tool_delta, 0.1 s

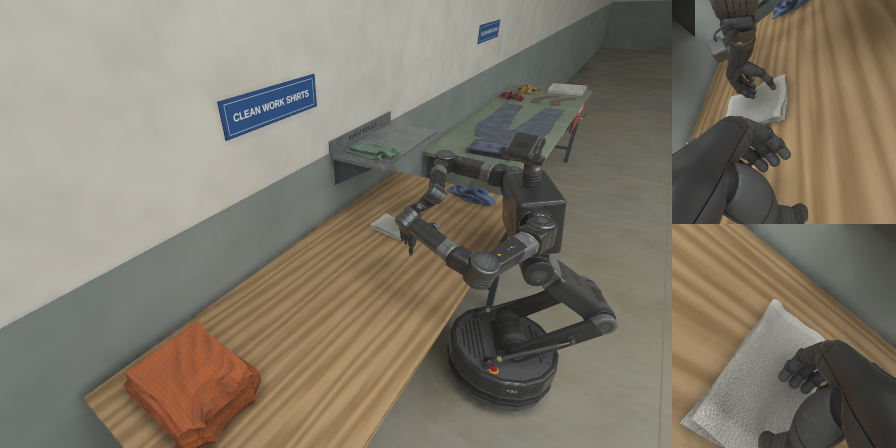R 311 987 1545, -1 100 0, -73 0 68, 56, tips 15 11 125, 21 82 125, 4 83 125, -13 83 121, -28 85 109. L 262 913 1261, 0 100 0, -26 0 -97, 50, tips 15 -14 125, 21 -79 126, 4 -80 126, -12 -80 122, -27 -82 110. Base. Camera 1045, -3 53 85, 100 5 0

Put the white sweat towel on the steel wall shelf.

R500502502500500500503t500497500i500503500m500503500r500503500l500503500 L500500500500500500500t500500500i500500500m500500500r500501500l500500500 B500500500
